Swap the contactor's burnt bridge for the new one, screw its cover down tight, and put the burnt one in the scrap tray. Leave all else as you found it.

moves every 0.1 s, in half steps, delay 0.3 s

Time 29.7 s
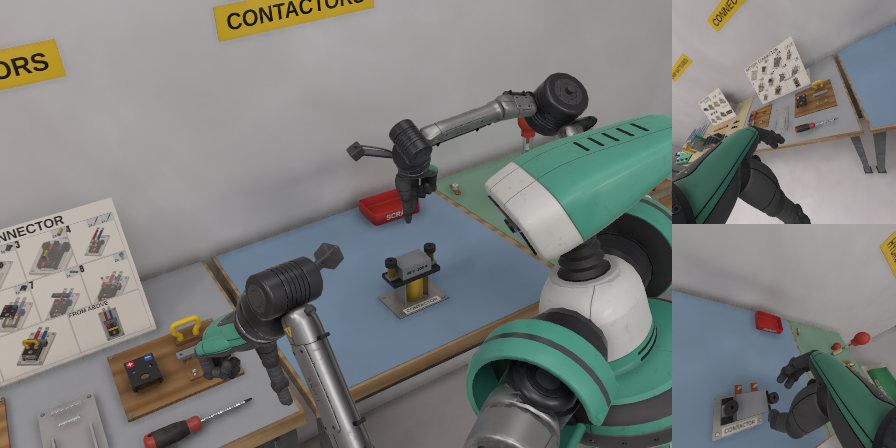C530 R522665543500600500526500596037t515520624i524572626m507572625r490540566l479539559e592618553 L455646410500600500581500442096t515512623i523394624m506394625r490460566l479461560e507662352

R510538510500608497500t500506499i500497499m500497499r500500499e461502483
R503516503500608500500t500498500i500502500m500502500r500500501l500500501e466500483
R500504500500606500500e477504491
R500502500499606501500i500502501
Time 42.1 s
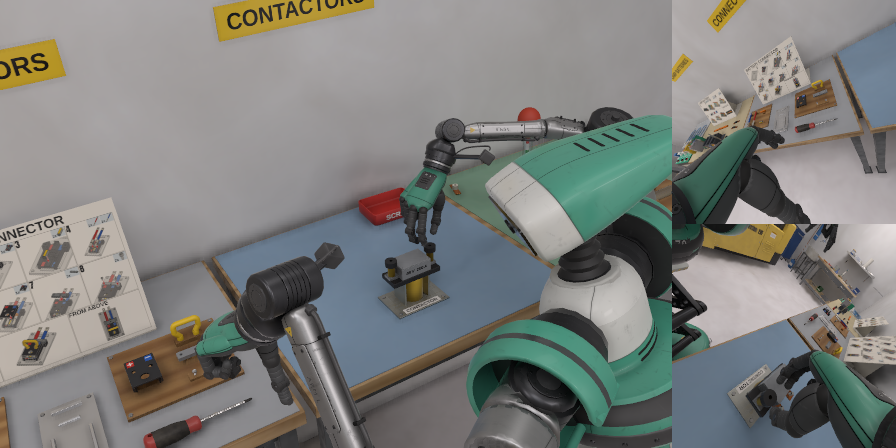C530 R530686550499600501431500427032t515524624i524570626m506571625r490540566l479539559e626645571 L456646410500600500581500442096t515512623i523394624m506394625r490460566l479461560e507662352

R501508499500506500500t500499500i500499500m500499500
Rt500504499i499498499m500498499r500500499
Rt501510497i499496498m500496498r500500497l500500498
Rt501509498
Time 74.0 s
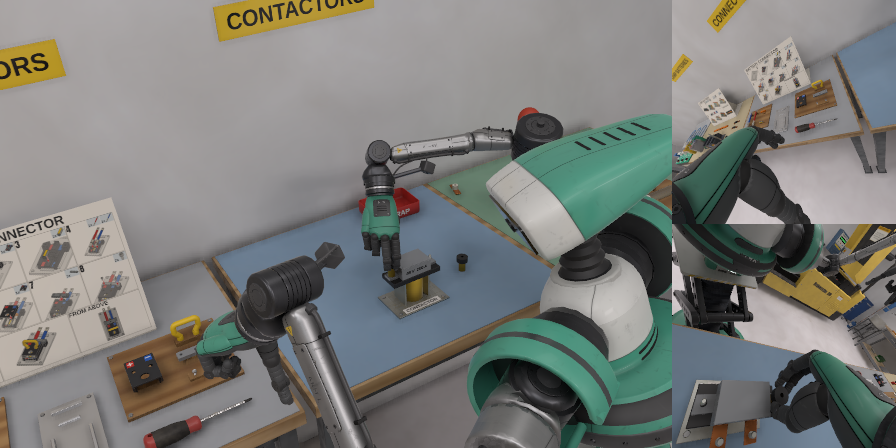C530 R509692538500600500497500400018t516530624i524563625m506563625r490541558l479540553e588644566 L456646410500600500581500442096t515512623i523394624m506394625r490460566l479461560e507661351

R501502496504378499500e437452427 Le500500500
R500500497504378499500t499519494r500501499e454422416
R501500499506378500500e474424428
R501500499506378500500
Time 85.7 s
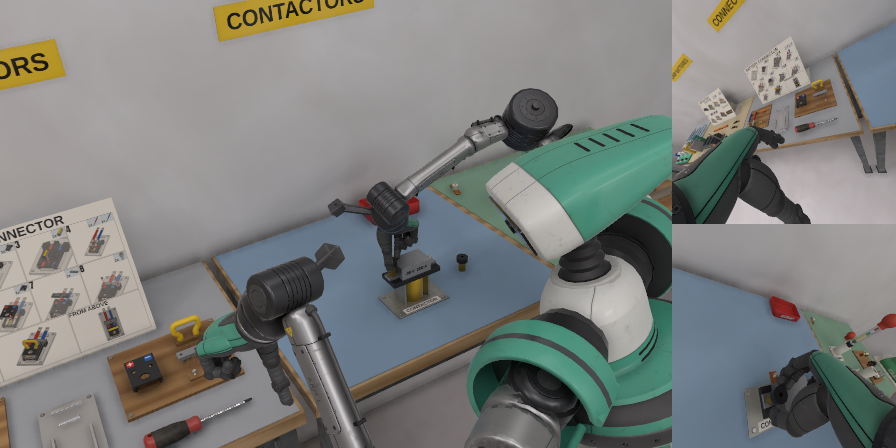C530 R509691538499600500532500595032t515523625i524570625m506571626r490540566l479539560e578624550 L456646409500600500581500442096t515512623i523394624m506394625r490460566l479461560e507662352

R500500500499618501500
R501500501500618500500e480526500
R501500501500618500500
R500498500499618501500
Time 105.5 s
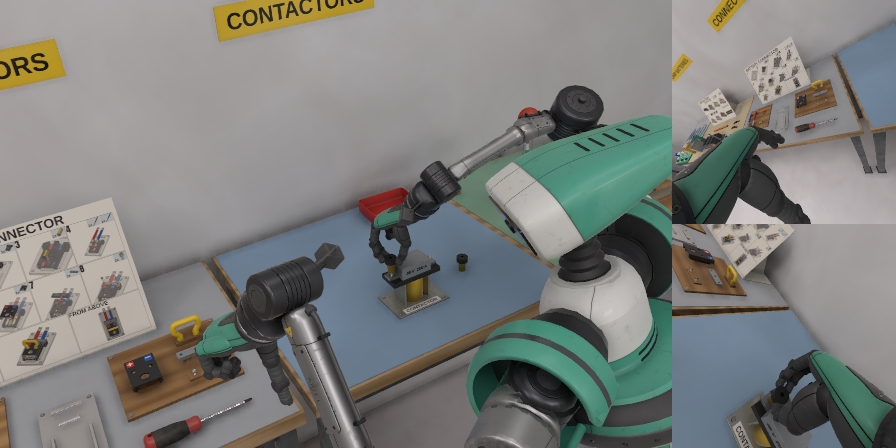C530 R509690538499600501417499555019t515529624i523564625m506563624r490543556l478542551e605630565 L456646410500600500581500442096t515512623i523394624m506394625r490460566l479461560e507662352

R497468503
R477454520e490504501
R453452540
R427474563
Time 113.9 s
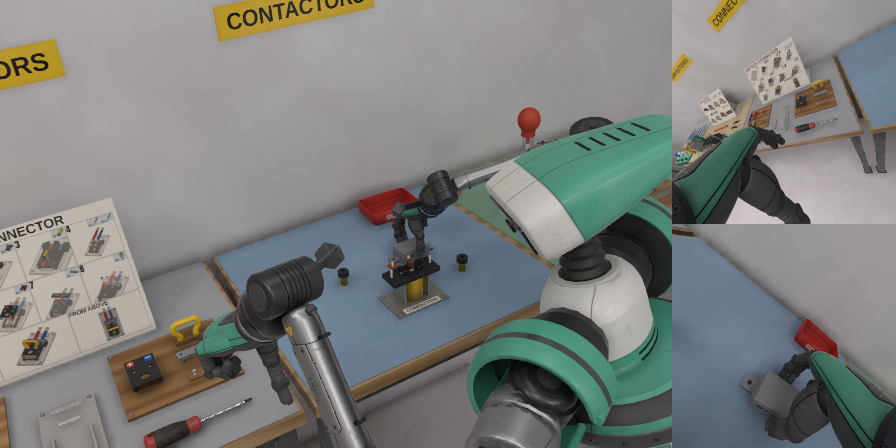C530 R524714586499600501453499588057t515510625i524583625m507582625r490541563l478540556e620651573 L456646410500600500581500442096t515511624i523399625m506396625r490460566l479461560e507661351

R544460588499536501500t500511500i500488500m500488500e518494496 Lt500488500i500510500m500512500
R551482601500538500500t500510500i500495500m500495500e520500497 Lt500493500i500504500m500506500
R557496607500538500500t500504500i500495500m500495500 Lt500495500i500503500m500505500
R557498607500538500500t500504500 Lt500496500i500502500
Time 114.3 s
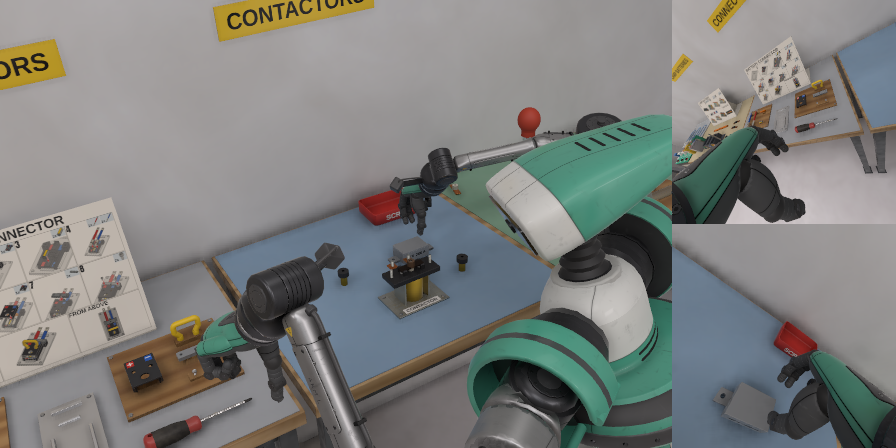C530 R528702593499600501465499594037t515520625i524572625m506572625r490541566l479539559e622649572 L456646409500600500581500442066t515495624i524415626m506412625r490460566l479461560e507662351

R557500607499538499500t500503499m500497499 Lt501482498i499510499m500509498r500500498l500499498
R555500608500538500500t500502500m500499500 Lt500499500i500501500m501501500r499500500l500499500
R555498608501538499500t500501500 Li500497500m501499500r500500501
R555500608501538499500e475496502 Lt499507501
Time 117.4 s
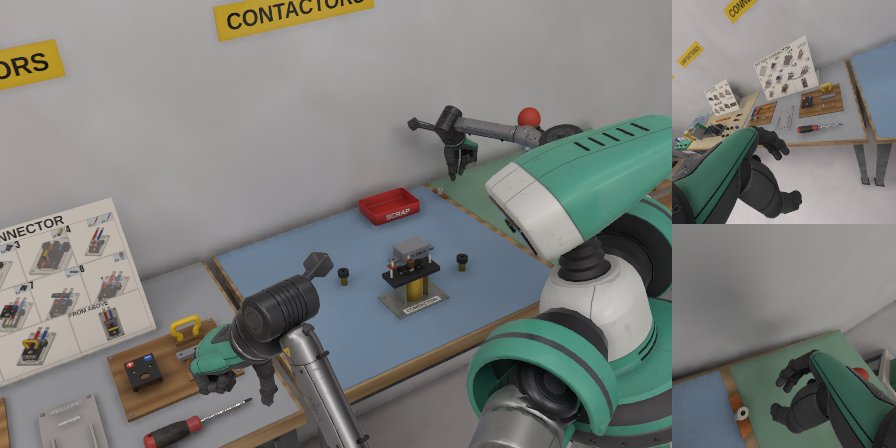C530 R562707662500600500547500588022t515528625i524566625m506565625r490541566l479539559e605654573 L454648408502599510587503450052t515486625i524420625m507419625r490460566l478460560e510665350

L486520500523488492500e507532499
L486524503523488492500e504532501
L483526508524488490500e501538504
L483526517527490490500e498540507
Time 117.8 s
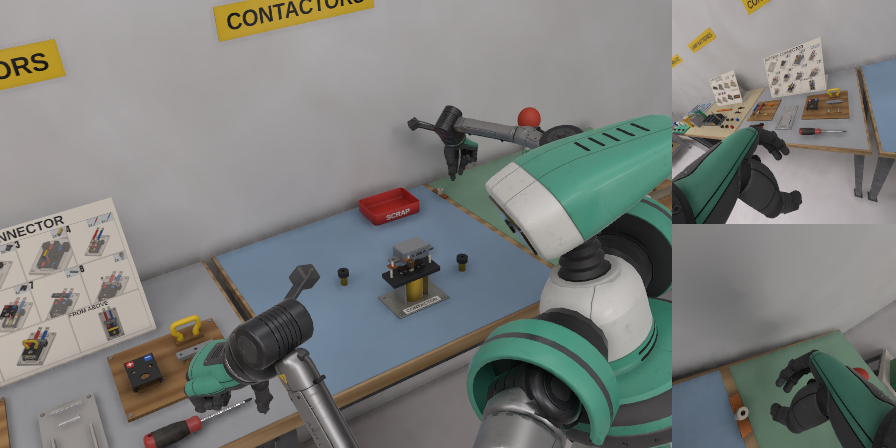C530 R562707662500600500547500588022t515528625i524566625m506565625r490541566l479539559e606654573 L451651407505597522591505459052t515486625i524420625m507419625r490460566l478460560e511670349

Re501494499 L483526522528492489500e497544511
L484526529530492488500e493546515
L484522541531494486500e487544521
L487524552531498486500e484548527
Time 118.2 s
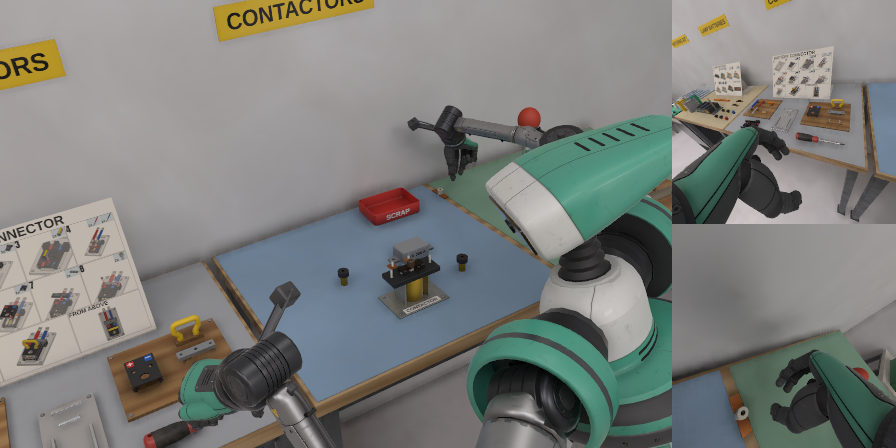C530 R562707661500600500547500588022t515528625i524566625m506565625r490541566l479539559e606655573 L448656409509592539594505467052t515486625i524420625m507419625r490460566l478460560e512677349

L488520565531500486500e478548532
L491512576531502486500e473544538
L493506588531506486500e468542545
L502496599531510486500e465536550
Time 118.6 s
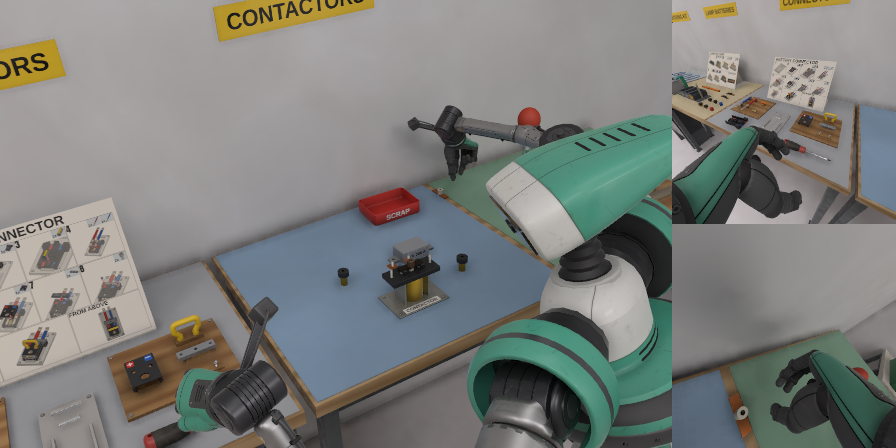C530 R562707661500600500547500588022t515528625i524566625m506565625r490541566l479539559e605654573 L445661418515580557596502472052t515486625i524420625m507419625r490460566l478460560e510686353

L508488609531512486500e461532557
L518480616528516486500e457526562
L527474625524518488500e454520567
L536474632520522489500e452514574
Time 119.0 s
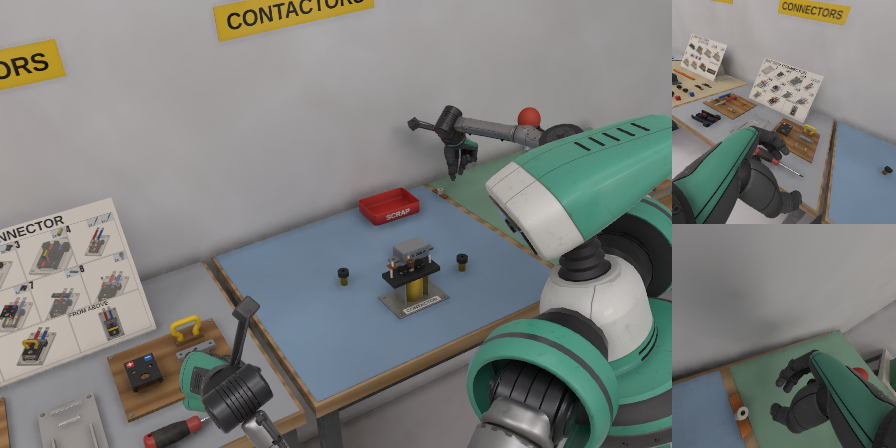C530 R562707661500600500547500588022t515528625i524566625m506565625r490541566l479539559e605654573 L444662433523567571595500469052t515486625i524420625m507419625r490460566l478460560e504694362

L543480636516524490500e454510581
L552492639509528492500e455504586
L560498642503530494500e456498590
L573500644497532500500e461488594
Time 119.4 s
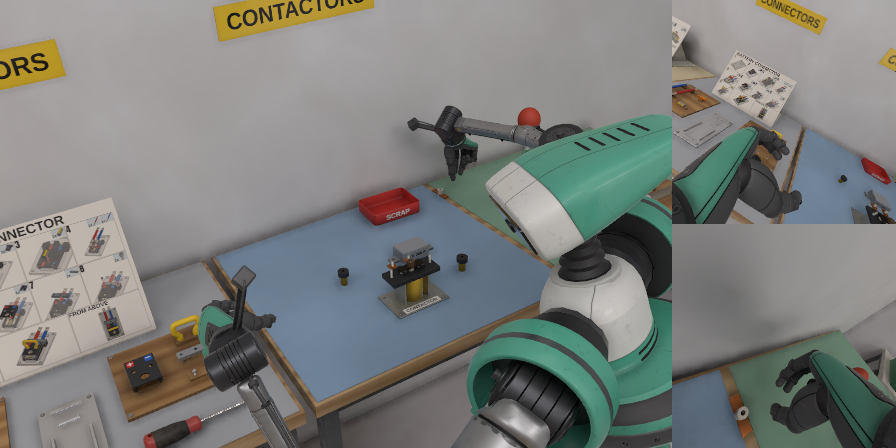C530 R562707661500600500547500588022t515528625i524566625m506565625r490541566l479539559e605654573 L450657461539549578590497456052t515486625i524420625m507419625r490460566l478460560e494698375

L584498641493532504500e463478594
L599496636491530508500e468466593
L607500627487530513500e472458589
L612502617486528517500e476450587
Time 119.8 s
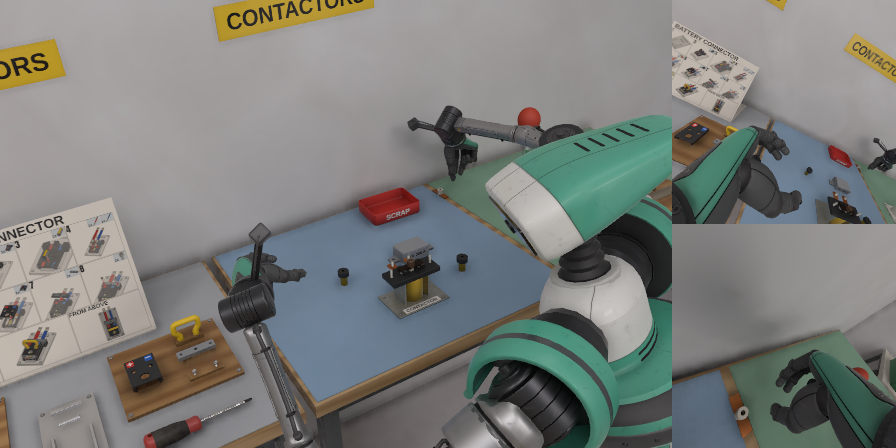C530 R562707661500600500548500588022t515528625i524566625m506565625r490541566l479539559e605654573 L463656489557546569579495438052t515486625i524420625m507419625r490460566l478460560e485697393

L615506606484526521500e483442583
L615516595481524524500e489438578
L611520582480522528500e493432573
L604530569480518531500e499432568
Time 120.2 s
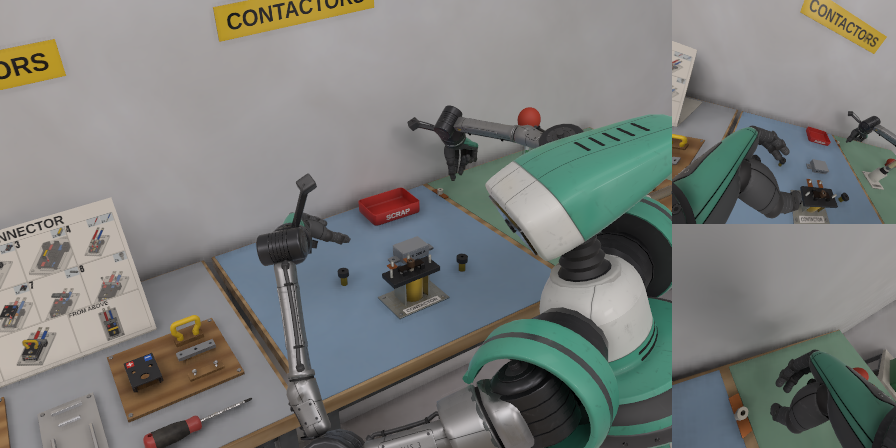C530 R562707661500600500547500588022t515528625i524566625m506565625r490541566l479539559e605654573 L481656512565554553566495425052t515486625i524420625m507419625r490460566l478460560e479688411

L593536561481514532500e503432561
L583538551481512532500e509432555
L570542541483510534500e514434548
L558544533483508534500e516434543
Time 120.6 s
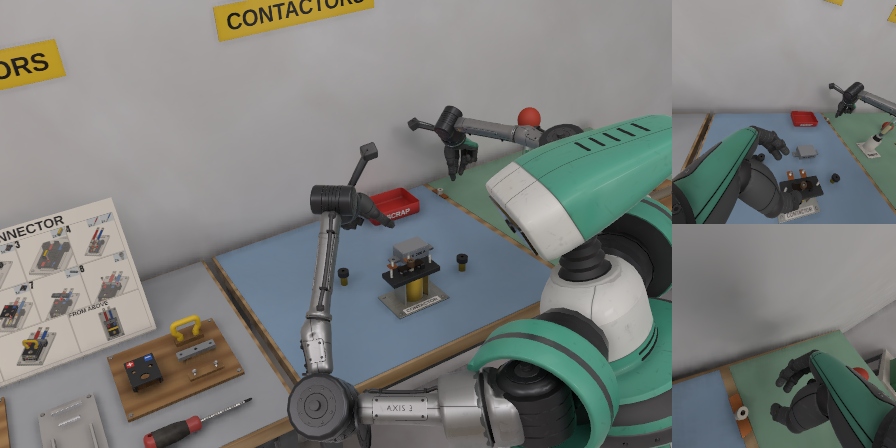C530 R562707661500600500547500588022t515528625i524566625m506565625r490541566l479539559e605654573 L506661531560573532552494415052t515486625i524420625m507419625r490460566l478460560e478675426

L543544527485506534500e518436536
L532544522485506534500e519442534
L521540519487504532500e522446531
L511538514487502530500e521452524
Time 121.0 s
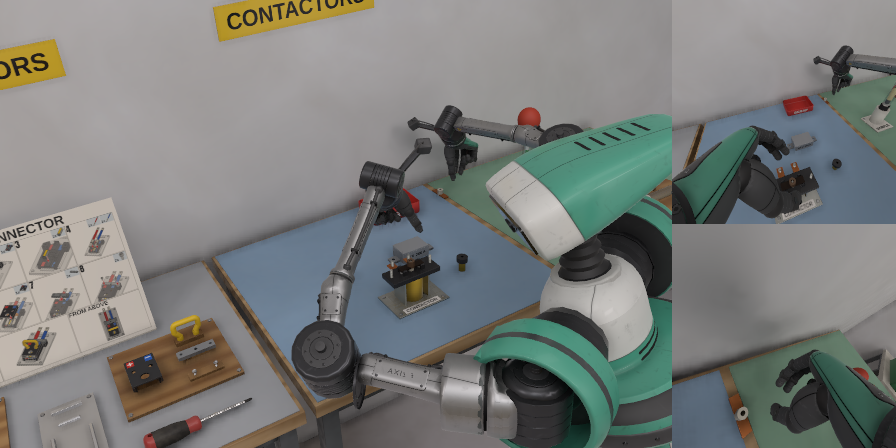C530 R562707662500600500547500588022t515528625i524566625m506565625r490541566l479539559e605654573 L519669539543589518547495412052t515486625i524420625m507419625r490460566l478460560e480662437

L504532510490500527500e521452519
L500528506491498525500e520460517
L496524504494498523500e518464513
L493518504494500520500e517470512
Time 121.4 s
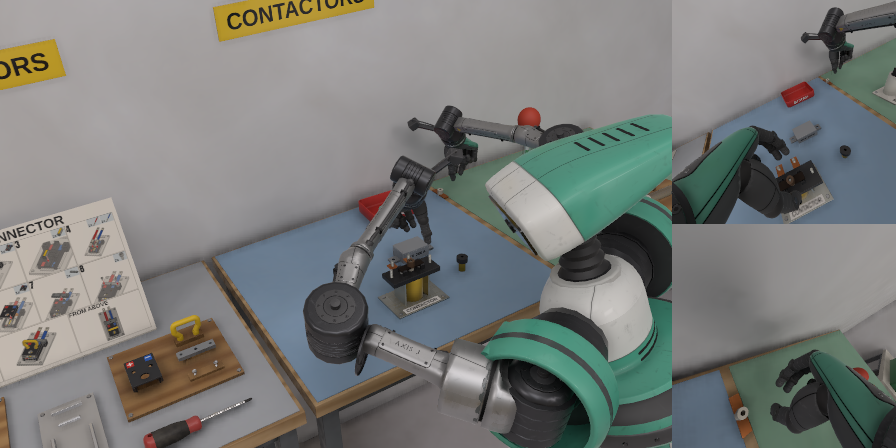C530 R562707662500600500547500588022t515528625i524566625m506565625r490541566l479539559e605654573 L523678543523597507545496411052t515486625i524420625m507419625r490460566l478460560e484651443

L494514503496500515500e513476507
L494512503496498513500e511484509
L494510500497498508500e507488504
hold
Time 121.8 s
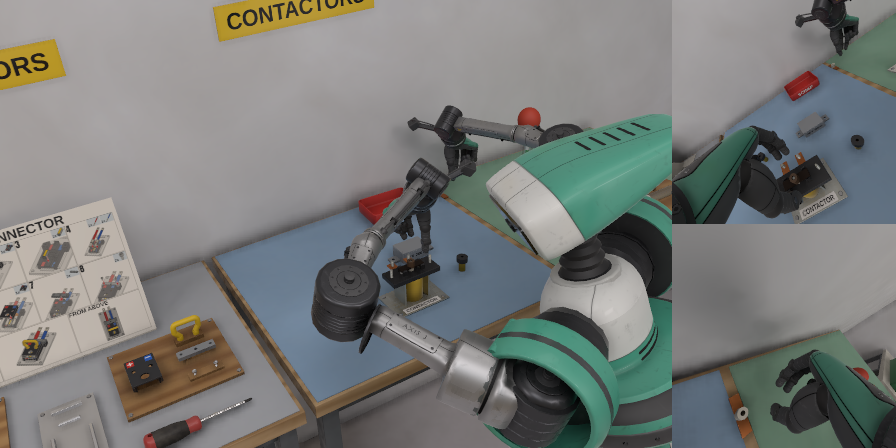C530 R562707662500600500547500588022t515528625i524566625m506565625r490541566l479539559e605654573 L522684544507600502546499411052t515486625i524420625m507419625r490460566l478460560e488643446

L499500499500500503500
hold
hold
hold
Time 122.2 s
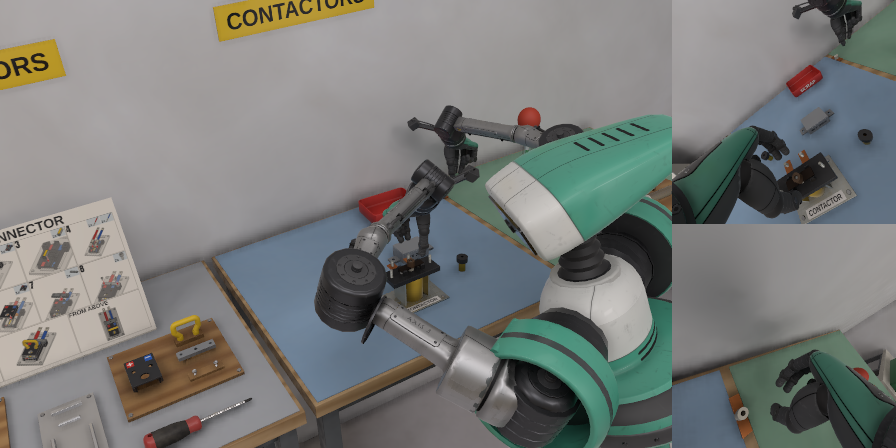C530 R562707662500600500547500588022t515528625i524566625m506565625r490541566l479539559e605654573 L520686544501600500547500412052t515486625i524420625m507419625r490460566l478460560e490641447

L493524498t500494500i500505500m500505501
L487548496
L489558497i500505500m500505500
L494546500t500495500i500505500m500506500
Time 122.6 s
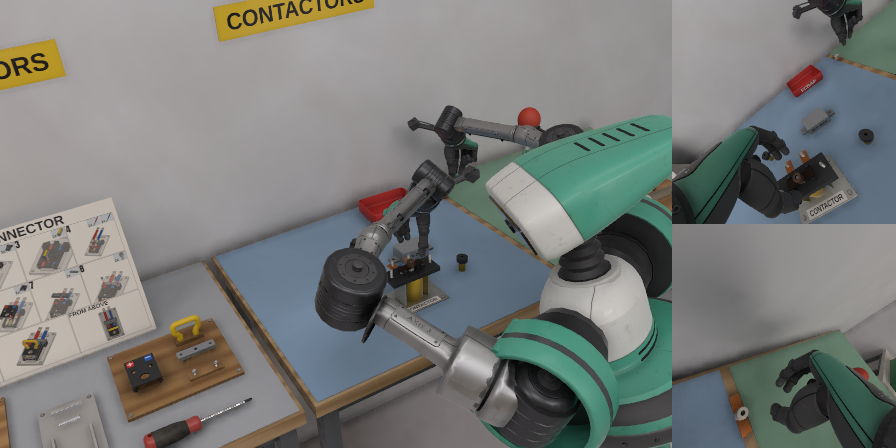C530 R562707661500600500547500588022t515528625i524566625m506565625r490541566l479539559e605654573 L520686544500600500547500412051t515486625i524420625m507420625r490460566l478460560e490640447

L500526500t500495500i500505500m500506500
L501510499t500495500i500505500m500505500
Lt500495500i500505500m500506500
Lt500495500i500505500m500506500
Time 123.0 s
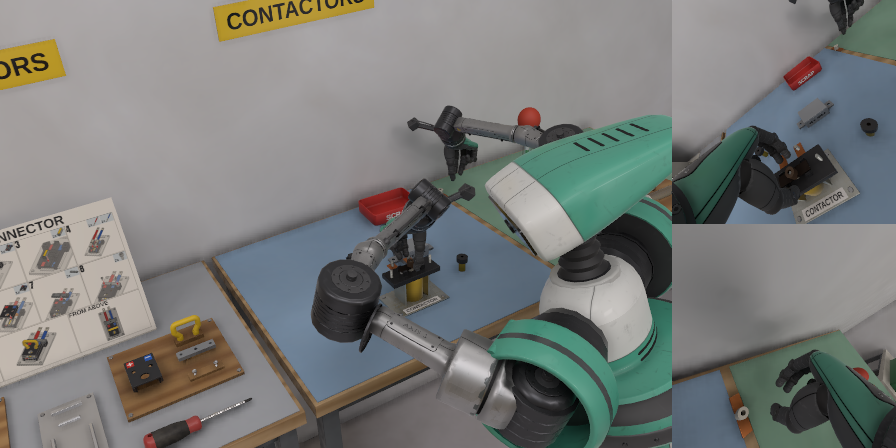C530 R562707661500600500547500588022t515528625i524566625m506565625r490541566l479539559e605654573 L518696544500600500547500412037t515479625i524427625m507427626r490460566l478460560e488645447

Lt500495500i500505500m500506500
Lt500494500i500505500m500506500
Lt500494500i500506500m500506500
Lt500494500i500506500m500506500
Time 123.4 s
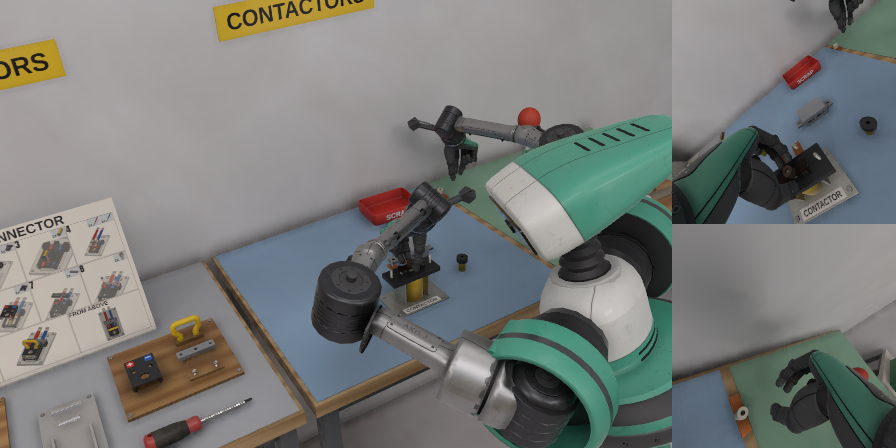C530 R562707661500600500547500588022t515528625i524566625m506565625r490541566l479539559e605654573 L518697544500600500547500412024t515473625i524433626m507435626r490460566l478460560e488646447

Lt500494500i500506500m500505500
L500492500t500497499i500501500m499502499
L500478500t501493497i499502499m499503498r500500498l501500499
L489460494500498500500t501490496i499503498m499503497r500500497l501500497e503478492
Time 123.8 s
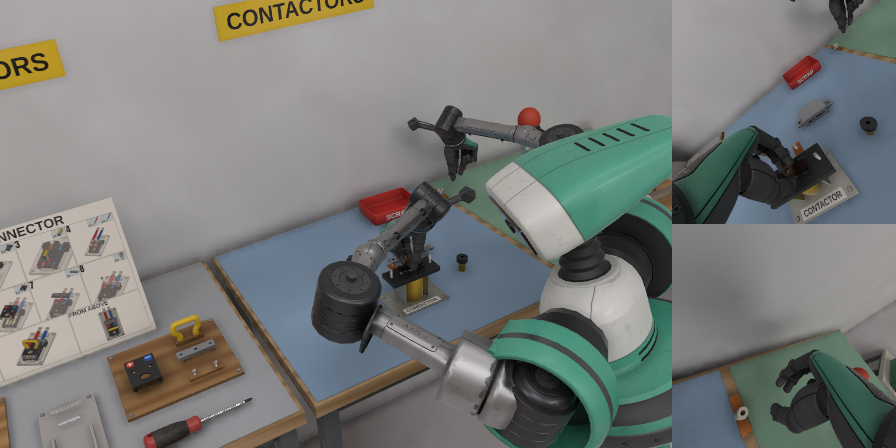C530 R562707661500600500547500588022t515528625i524566625m506565625r490541566l479539559e605654573 L518696544500600500547500412011t515467625i524440626m507442626r490460566l478460560e488646447

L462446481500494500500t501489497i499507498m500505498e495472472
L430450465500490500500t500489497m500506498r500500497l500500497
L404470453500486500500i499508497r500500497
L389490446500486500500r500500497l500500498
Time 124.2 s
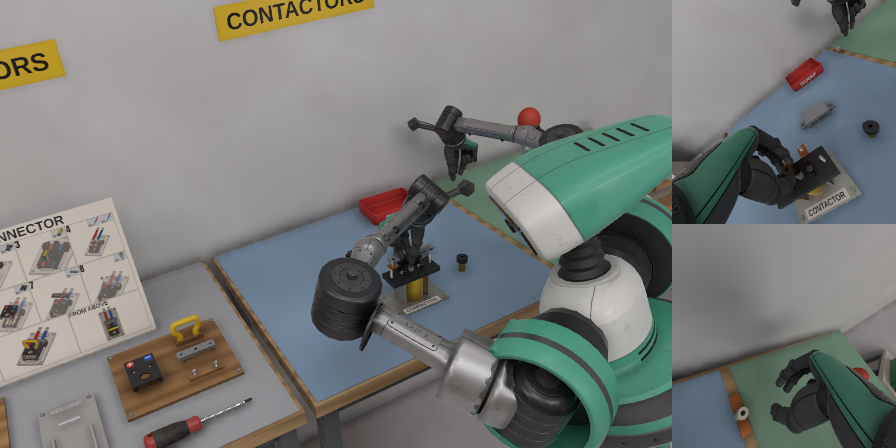C530 R562707662500600500547500588022t515528625i524566625m506565625r490541566l479539559e605654573 L517691543500600500548500412008t515464624i524440626m506442625r490460564l479460558e488644446

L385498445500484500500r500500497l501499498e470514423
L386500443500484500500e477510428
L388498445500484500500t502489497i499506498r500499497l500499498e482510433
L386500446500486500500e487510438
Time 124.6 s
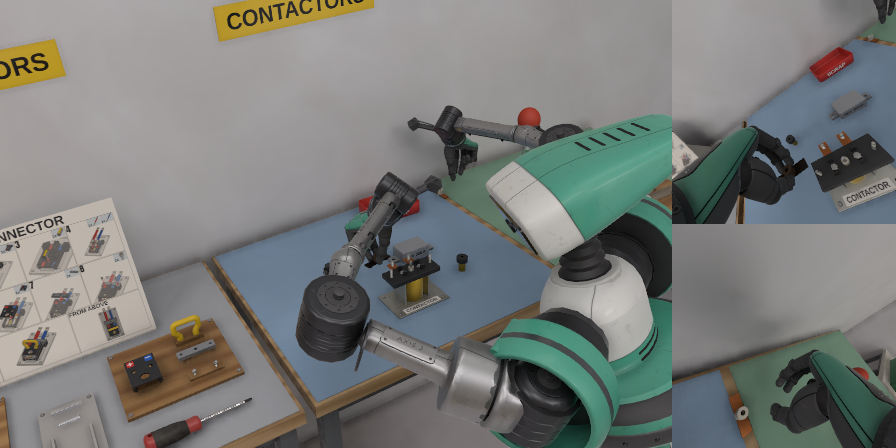C530 R562707661500600500547500588022t515528625i524566625m506565625r490541566l479539559e605654573 L497686534500600500555500417007t514465624i524441625m506443626r491460560l479460555e483643434

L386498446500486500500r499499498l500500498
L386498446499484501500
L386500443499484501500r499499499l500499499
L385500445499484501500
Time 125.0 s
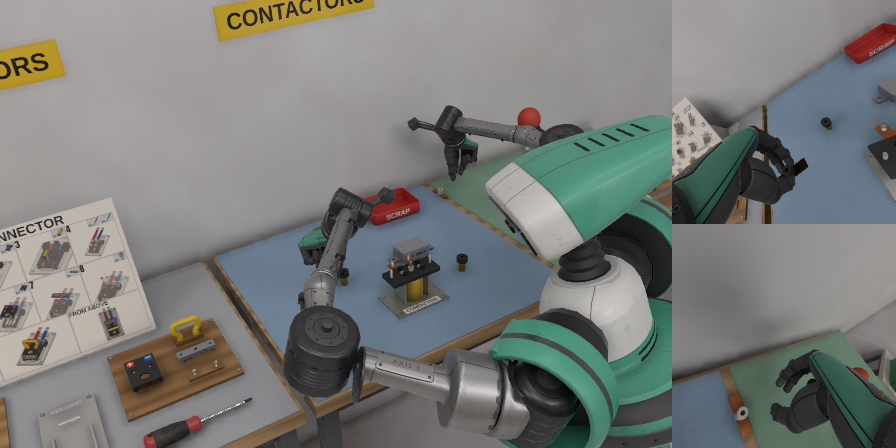C530 R562707662500600500547500588022t515528625i524566625m506565625r490541566l479539559e605654573 L475686523500600500564500423007t514465624i524441625m506443626r491459557l479459553e479645420

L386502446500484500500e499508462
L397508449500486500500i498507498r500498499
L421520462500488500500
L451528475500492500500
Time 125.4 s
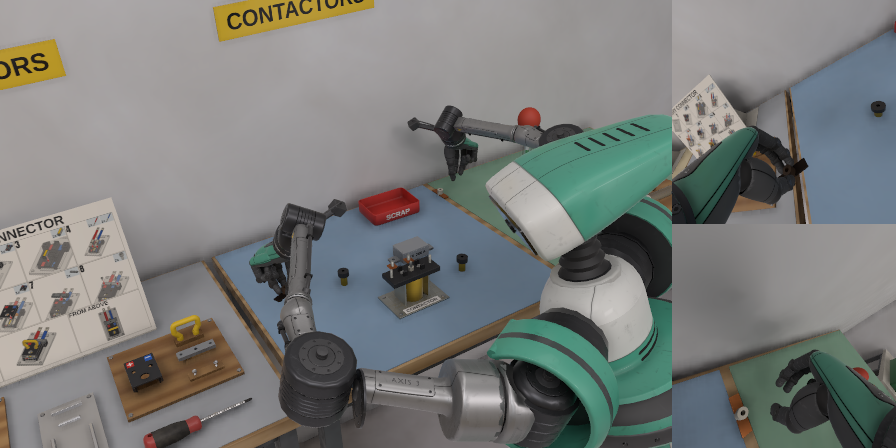C530 R562707661500600500547500588022t515528625i524566625m506565625r490541566l479539559e605654573 L452686512500600500572500431007t514465624i524441625m506443626r490458556l478458551e478649411

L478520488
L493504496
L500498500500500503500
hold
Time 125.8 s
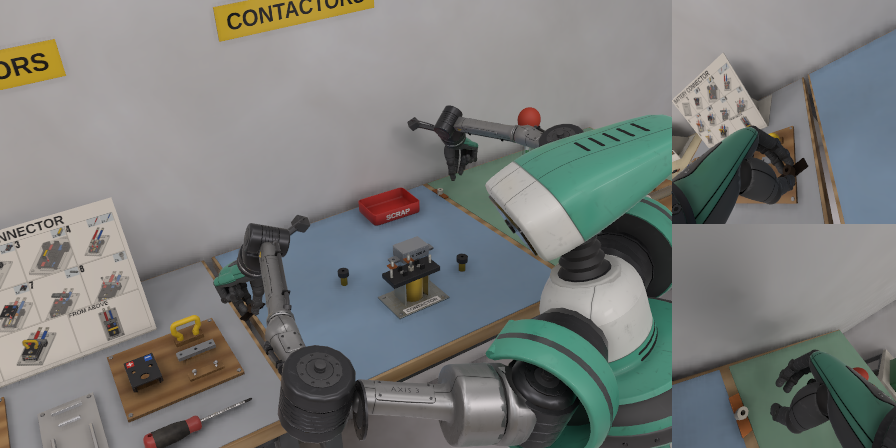C530 R562707661500600500547500588022t515528625i524566625m506565625r490541566l479539559e605654573 L437691504501600500577499436007t515465624i523441625m506443626r490457556l478458551e477651407

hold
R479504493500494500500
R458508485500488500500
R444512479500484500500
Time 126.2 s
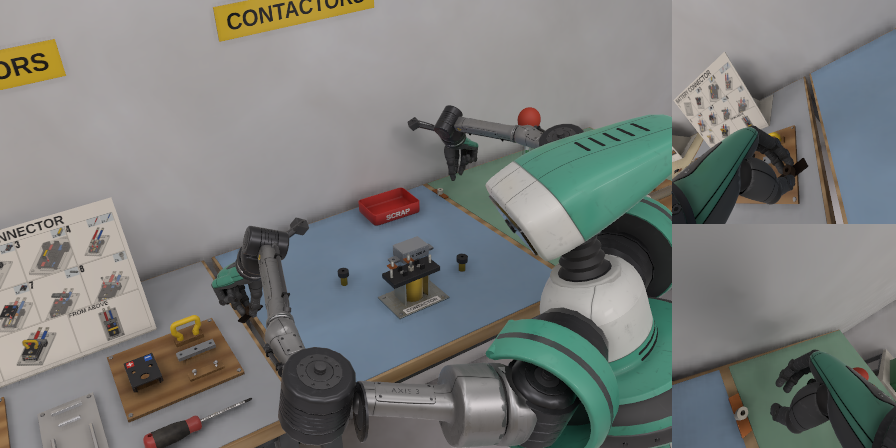C530 R562707661500600500547500588022t515528625i524566625m506565625r490541566l479539559e605654573 L437691504500600500577500436007t515465624i523441625m506443626r490457556l478458551e477651406

R448512481500486500500
R465508487
hold
hold
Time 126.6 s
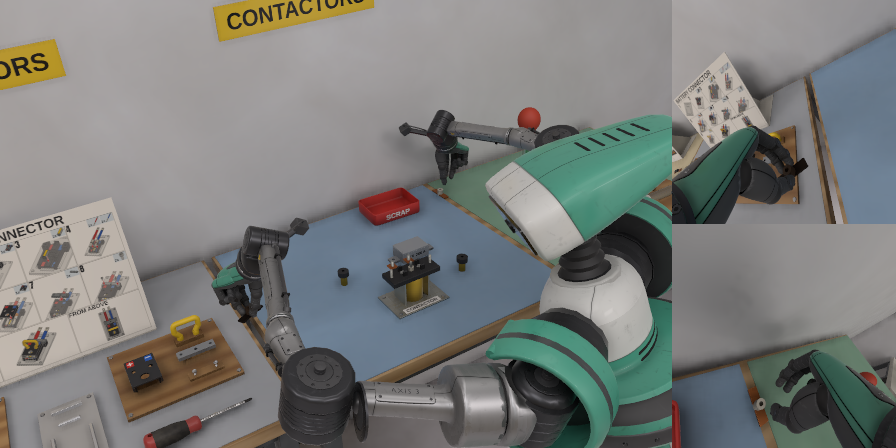C530 R554709659500600500540500591022t515528625i524566625m506565625r490541566l479539559e603654573 L437691504500600500577500436007t515465624i523441625m506443626r490457556l478458551e477651406

hold
R500498500
R500500500
R500514500
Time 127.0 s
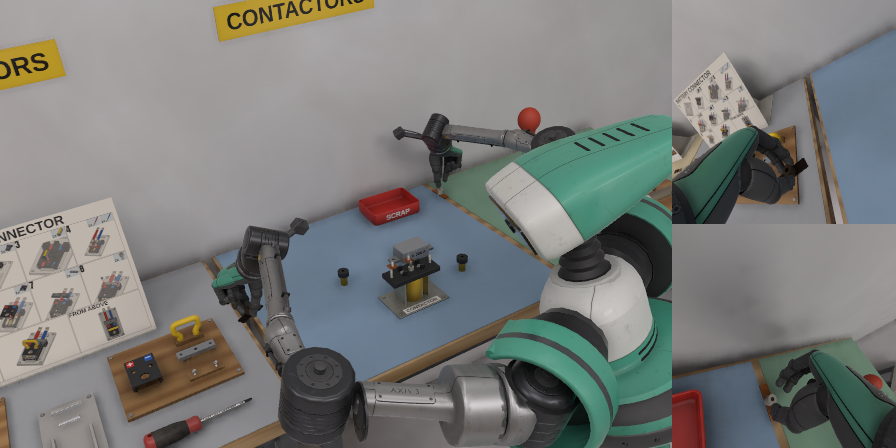C530 R551709658500600500538500592022t515528625i524566625m506565625r490541566l479539559e601655573 L437691504500600500577500436007t515465624i523441625m506443626r490457556l478458551e477651406

R500530500t500503500i500498500m500497500
R499534499t500505500i500496500m500495500
R500528497t500505500i500495500m500495500
R500514497t500505500i500495500m500494500
Rt500505500i500495500m500495500 L501498499
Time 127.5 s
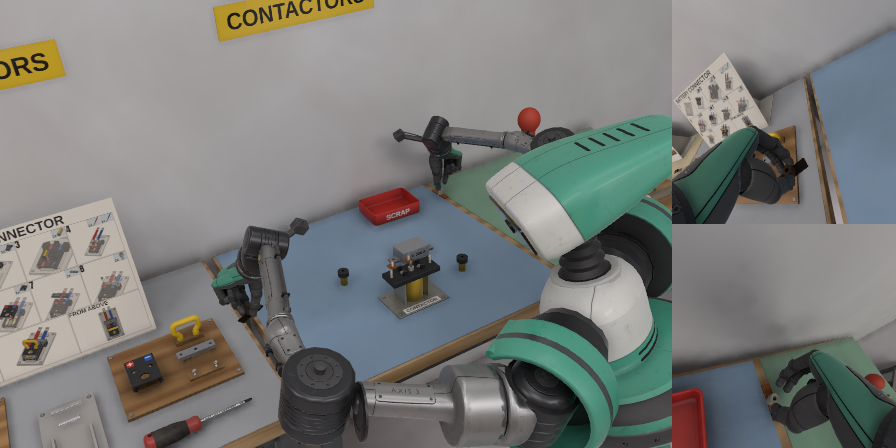C530 R551712658500600500538500592021t515529625i524565625m506565625r490541566l479539559e601656573 L437691504500600500577500436007t515465624i523441625m506443626r490457556l478458551e477651406

Rt500501499i500499500m500499499
R500500500t500505498i500499499m500497498
Rt500510496i499497498m499495497r500500497l500500498
Rt500507498i499499499m499497498l501500497
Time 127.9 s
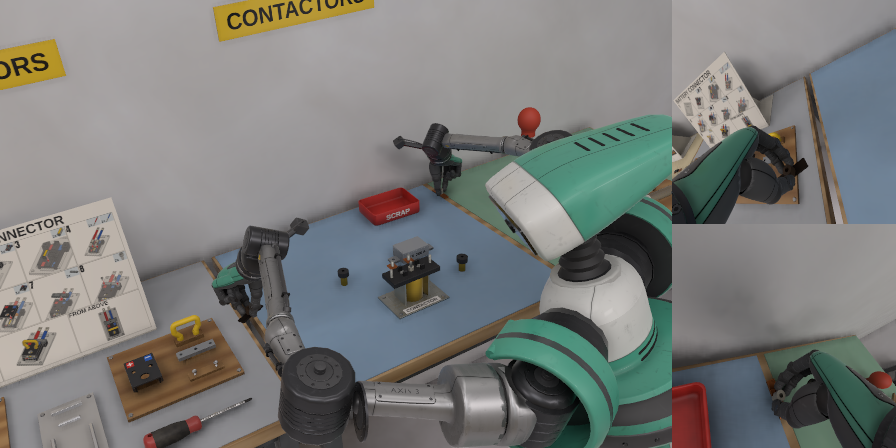C530 R551716657500600500538500592010t516534625i524559626m507559626r490541566l479539559e601657573 L437691504500600500577500436007t515465624i523441625m506443626r490457556l478458551e477651406

R500488500501498501500t500505499m500497499r500500497 Lt503489497m500506497
R501468499501496501500t500505499i500498500m500496499r500500497l501501497
R501438499500486500500t500506498i500497499
R502406493500474500500m500495498r500500497l500500498
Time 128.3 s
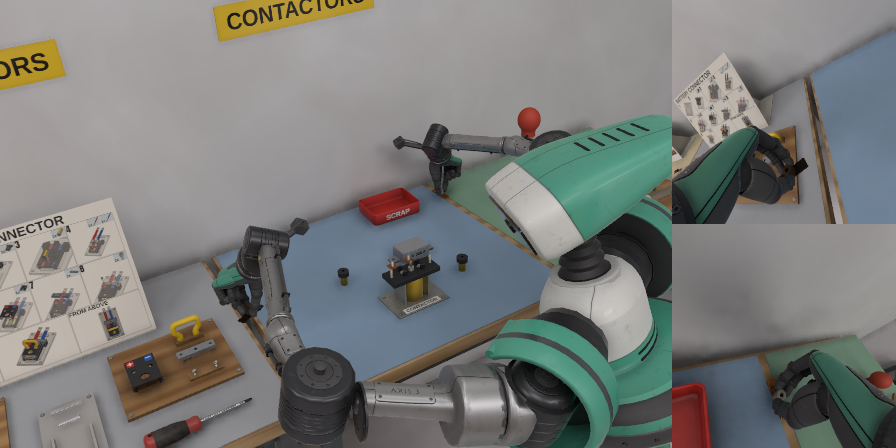C530 R551716658500600500538500592009t516535624i523559625m506559625r490541563l479539557e601657573 L437691504500600500577500436007t515465624i523441625m506443626r490457556l478458551e477651406

R495396472500464500500t500507498i499497499r500501497l500500498
R487408438501458499500
R477438408501456499500r500501498l500501498e581474494
R470466389500458500500t500508498i500496499m500495498r500501498
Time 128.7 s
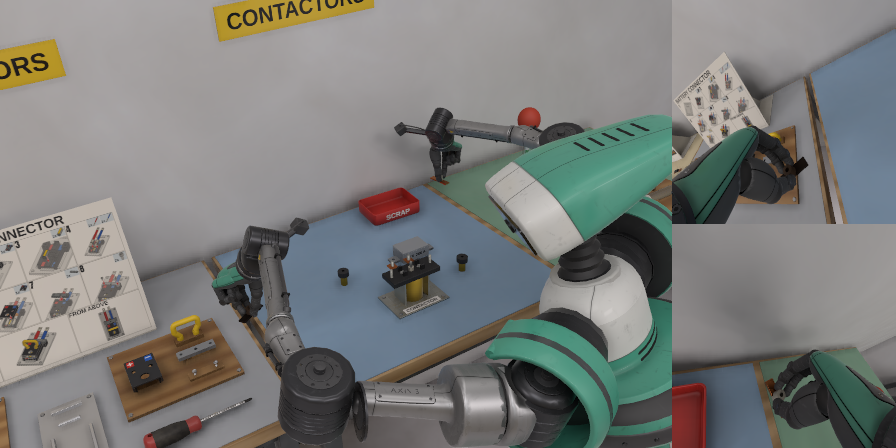C530 R551703657499600500527500596008t515536624i524559625m506558625r490541560l479540554e605653573 L437691504500600500577500436008t516465625i523441625m507443625r490457556l478458551e477651406

R468486381500458500500t501509497l500501499
R468496378499458499500t501510497i499495499m500494498r500501498l500501499 Lt501489496
R468496378499456499500
R468494378497456500500m499494497
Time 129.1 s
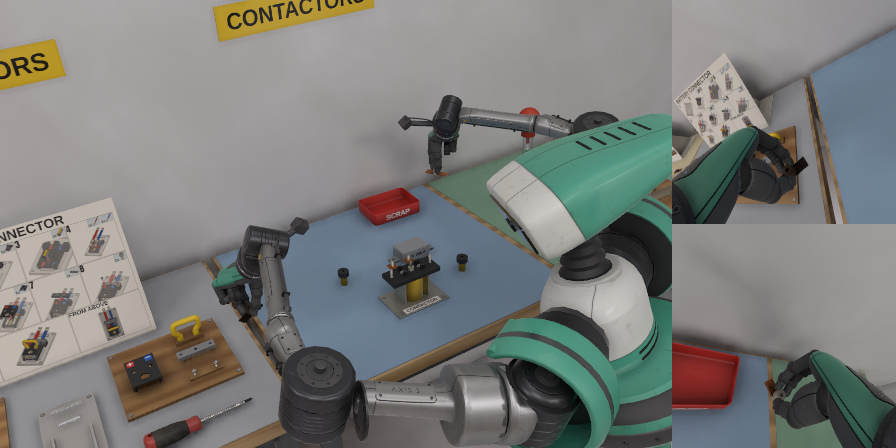C530 R546691638500600501498499600008t515536624i524559625m506558625r490542557l478541552e621648572 L437690504500600500577500436008t516465625i523441625m507443625r490457556l478458551e477651406

R466494377497456500500
R466494377497458500500e517498495
R466496377499458499500e510494496
R466494377499458499500e506492497
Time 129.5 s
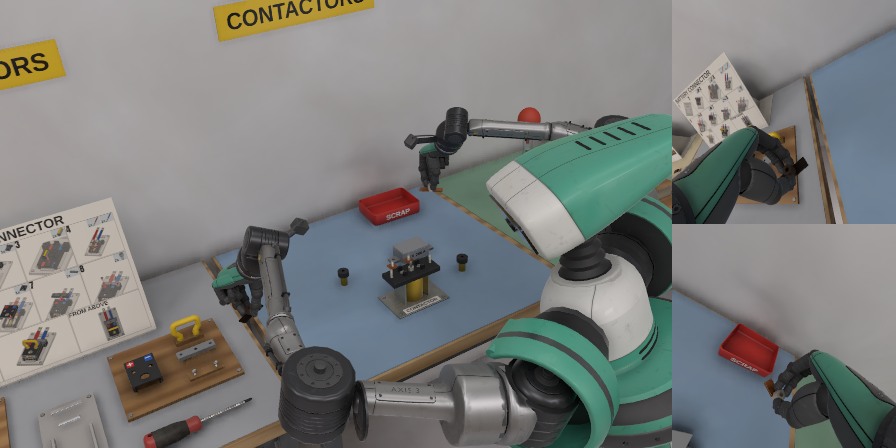C530 R539690614500600501468499595007t515536624i524559625m506558625r490543556l478541551e630650571 L437691504500600500577500436007t516465624i523441626m507443625r490457556l478458551e477651406

R466494377497456500500e499492499 Lt500490497i499508497
R468494375497456500500
R466496377497456500500
R466496377499458499500
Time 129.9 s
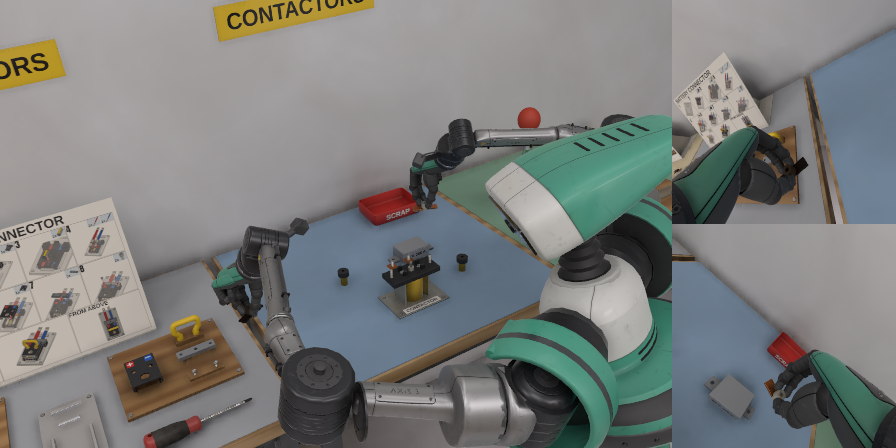C530 R533689590500600501442499582007t515536624i524559625m506557625r490543556l478541551e633650570 L437691504500600500577500436007t516465624i523441625m507443625r490457556l478458551e477651406

R466496377500458500500
R466496377500458500500e463470500
R472502391497460500500e463472497
R477512416497468500500
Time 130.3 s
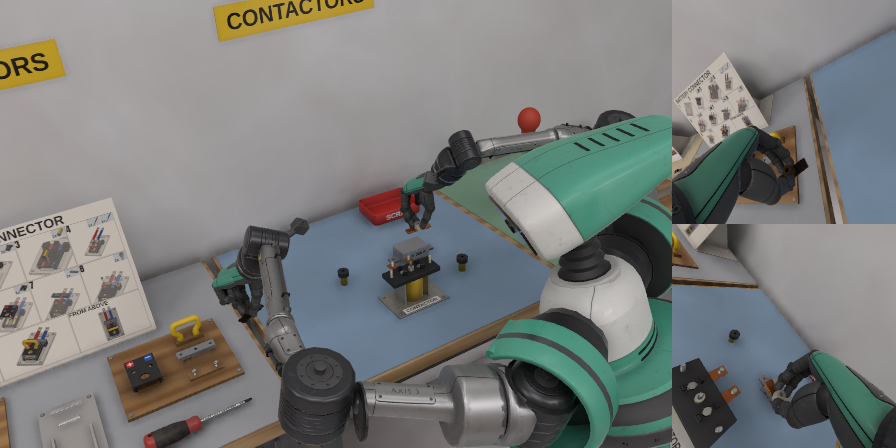C530 R526688565500600501421499561007t515536624i524559625m506557625r490543556l478541551e630647570 L437691504500600500577500436007t515465624i524442625m507443625r490457556l478458551e477651406

R485518447497480500500
R493510476i499495498m500496498
Rt500506498i499496498m500498499
hold
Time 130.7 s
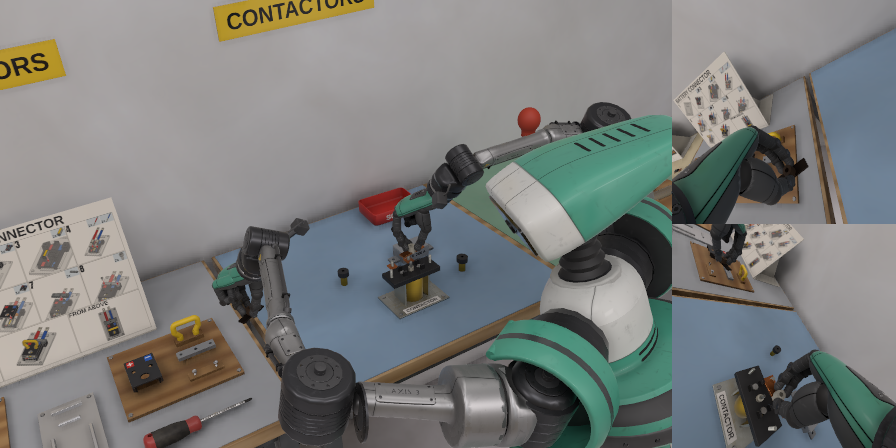C530 R521689545500600501408500540007t515536624i524559625m506557625r490543556l478541551e623642570 L437691504500600500577500436007t514465624i524442625m507443625r490457556l478458551e477651406

Ri499497499
R500500500500502500500
R499504499500518503500 Lt502489497
R500510497501534507500
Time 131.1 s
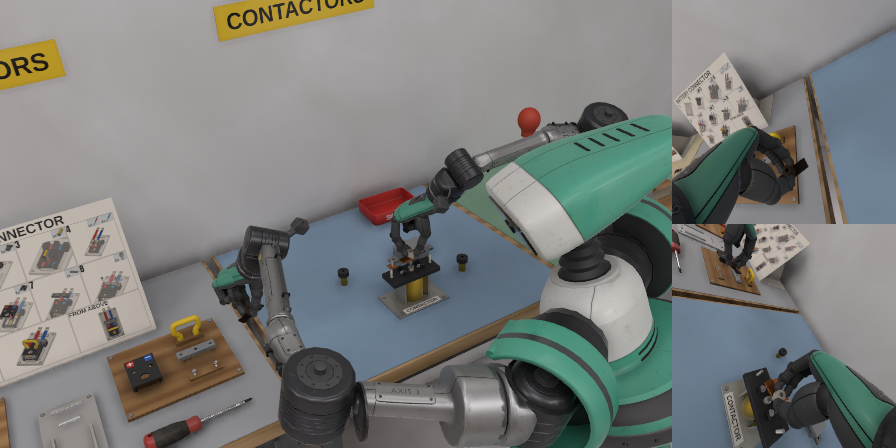C530 R521690544500600500407500538008t515536624i523558625m506558625r490543556l478541551e621642570 L437691504500600500577500436007t514465624i524442625m507443625r490457556l478458551e477651406

R501514496501528507500
R501516499500512503500
R501516501
R501518501
